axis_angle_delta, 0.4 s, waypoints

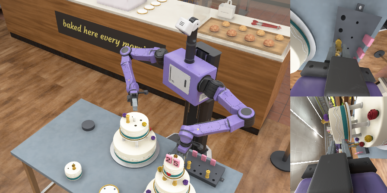R 462 -42 941, 52 85 0, 0 0 -100, 22. L 419 376 812, 0 0 -100, -95 -32 0, 22. Base. Camera 1330 1168 2202, -48 -62 -62, -79 61 1

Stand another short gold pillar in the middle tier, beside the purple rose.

right position: 0.0 0.0 0.0
left position: 0.5 -1.5 8.3; gripper: 0.0
base: 0.0 0.0 0.0
